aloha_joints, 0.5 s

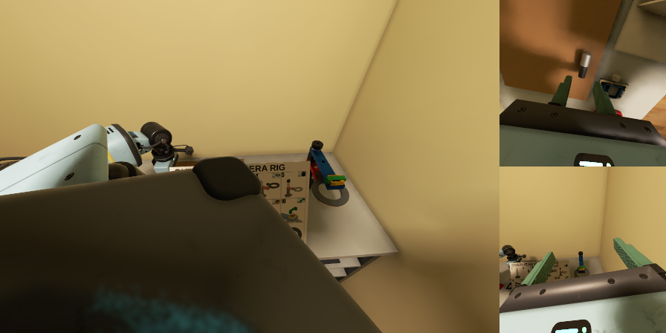R joints 87 33 -22 137 -111 69 22, 379 -63 1371, 52 85 -7, 84 -50 20, 110. L joints 123 138 -112 119 -107 87 -45, 100 613 902, -3 2 -100, -48 -88 0, 41. Torso joints 475. Base. Head 57 43. Camera 111 70 1400, 39 61 -69, 84 -54 0
[2.142, 2.406, -1.962, 2.072, -1.870, 1.512, -0.777, 0.37, 1.519, 0.583, -0.389, 2.398, -1.933, 1.207, 0.387, 1.00, 0.475, 0.000, 0.000, 0.000, 1.002, 0.756]

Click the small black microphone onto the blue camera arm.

[2.089, 2.364, -2.066, 2.026, -1.891, 1.362, -0.755, 0.37, 1.518, 0.583, -0.389, 2.398, -1.933, 1.207, 0.386, 1.00, 0.475, 0.000, 0.000, 0.000, 1.000, 0.755]
